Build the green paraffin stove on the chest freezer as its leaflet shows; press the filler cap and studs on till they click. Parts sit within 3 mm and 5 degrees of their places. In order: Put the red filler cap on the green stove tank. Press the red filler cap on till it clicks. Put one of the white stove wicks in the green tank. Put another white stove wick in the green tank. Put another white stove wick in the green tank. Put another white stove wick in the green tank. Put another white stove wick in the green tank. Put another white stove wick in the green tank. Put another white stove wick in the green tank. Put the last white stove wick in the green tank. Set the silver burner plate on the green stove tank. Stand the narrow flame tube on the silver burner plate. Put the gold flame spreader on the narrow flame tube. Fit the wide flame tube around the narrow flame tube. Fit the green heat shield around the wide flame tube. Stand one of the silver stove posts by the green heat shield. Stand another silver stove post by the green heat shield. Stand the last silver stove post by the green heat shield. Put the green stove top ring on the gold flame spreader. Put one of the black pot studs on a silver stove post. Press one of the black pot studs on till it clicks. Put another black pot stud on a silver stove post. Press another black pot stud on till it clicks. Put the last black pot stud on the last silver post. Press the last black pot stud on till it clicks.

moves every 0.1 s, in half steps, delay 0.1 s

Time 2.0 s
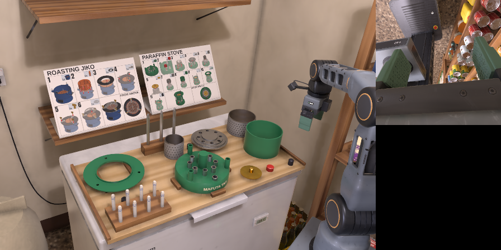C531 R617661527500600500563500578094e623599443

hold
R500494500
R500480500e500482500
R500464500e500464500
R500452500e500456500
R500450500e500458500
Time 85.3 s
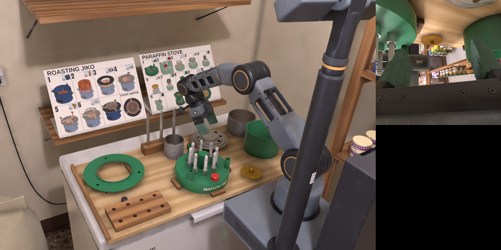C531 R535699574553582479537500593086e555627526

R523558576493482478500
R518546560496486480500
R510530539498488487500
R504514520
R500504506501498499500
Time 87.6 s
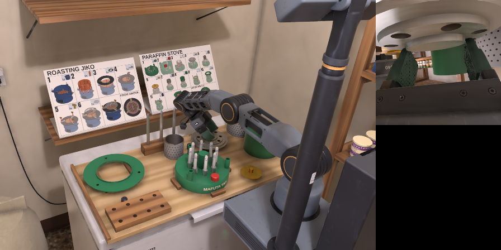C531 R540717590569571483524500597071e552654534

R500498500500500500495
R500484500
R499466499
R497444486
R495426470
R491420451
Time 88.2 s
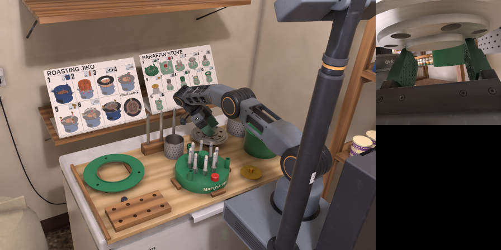C531 R539706587569571483524500597070e553642531

R488422437
R488422431500500500500
R489426430
R489440421
R485456413500500500500
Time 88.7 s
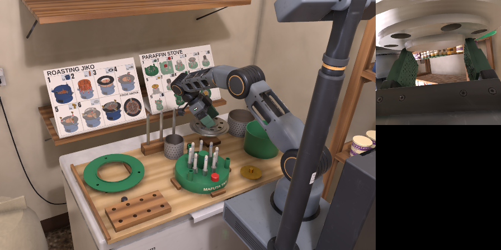C531 R536686568568571484524499597070e554618519

R482472404
R482484399
R482490399
R482490399499500501500
R484492403
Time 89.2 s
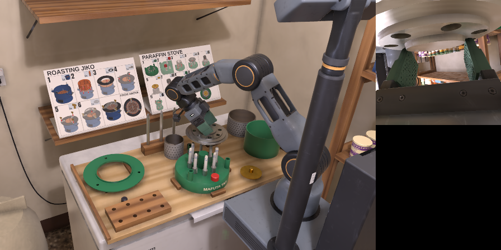C531 R532682542568571484523499597070e556605504

R485498413
R491512445
R495524476
R497522494
hold
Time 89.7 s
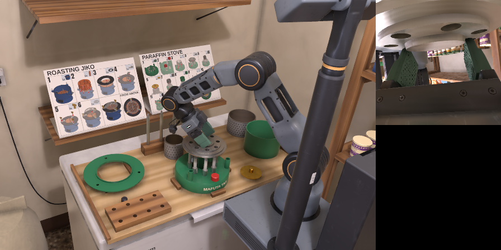C531 R530685529568571484523500597070e555603498

hold
hold
R500506500501500499500
R499514499
R499522499501500499500
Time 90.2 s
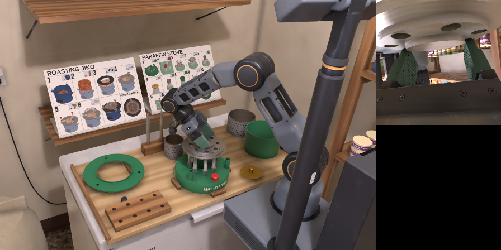C531 R530686529568571484523499597070e555603499

R500526500
R500528500
R500526500
R500518500
hold
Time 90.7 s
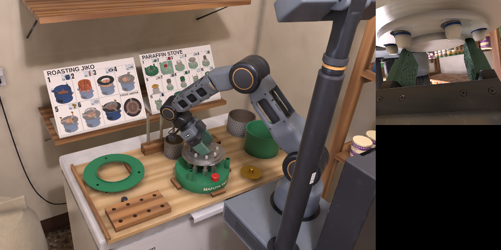C531 R530693529569571484523499597070e552607500

hold
R500500500
R500500500500500500510
hold
hold
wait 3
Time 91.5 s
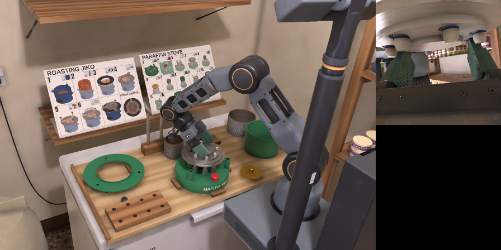C531 R530693529569571484523499597080e552607500

R500496500
R500482500
R497466503501500501514
R489462512502506507500
R480468522503512514500
